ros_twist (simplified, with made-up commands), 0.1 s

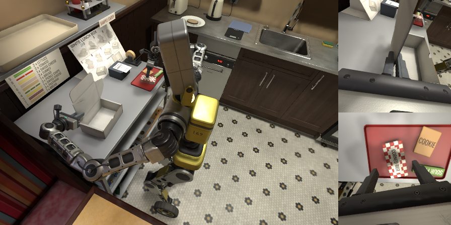R 371 -424 93, 18 2 -98, 12 -99 0, 80. L 554 107 129, -3 -91 -41, -100 3 1, 6. Base. Camera -33 612 938, 14 -64 -75, -95 -30 9

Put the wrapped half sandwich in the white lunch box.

right_twist: {linear: {x: 0.005, y: -0.009, z: -0.200}, angular: {x: 0.00, y: 0.00, z: 0.00}}
right_gripper: {position: 0.080}
left_twist: {linear: {x: 0.000, y: 0.000, z: 0.000}, angular: {x: 0.00, y: 0.00, z: 0.00}}
left_gripper: {position: 0.000}
cmd_vel: {linear: {x: 0.000, y: 0.000}, angular: {z: 0.00}}
